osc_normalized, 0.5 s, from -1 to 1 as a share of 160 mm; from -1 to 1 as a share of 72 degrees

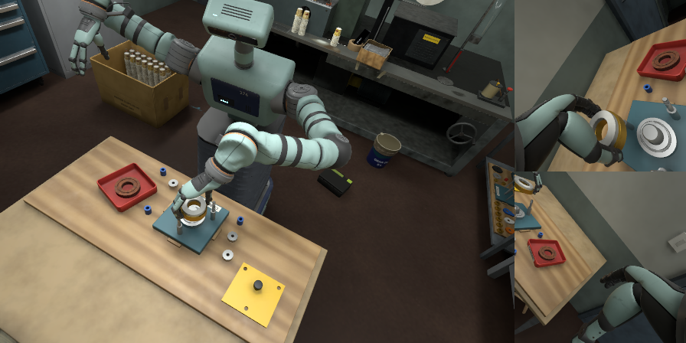R 438 -316 264, 0 0 -100, 100 0 0, 81, tips 13 -10 103, 18 89 104, 3 90 105. L 655 115 148, 1 1 -100, -80 59 0, 55, tips 13 -6 105, 20 -73 106, 5 -74 105. Base. Camera 1004 313 740, -66 -13 -74, -36 92 16

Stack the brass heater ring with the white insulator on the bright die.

[0.002, -0.001, -0.001, 0.000, 0.000, 0.000, -1.00, 0.000, 0.000, 0.000, 0.000, 0.000, 0.000, 0.000, 0.000, 0.000, -0.190, -0.137, -0.365, -0.003, -0.001, -0.005, 0.02, -0.006, -0.026, -0.012, 0.000, 0.012, -0.006, 0.000, 0.012, -0.006, 0.000, 0.000, 0.000]
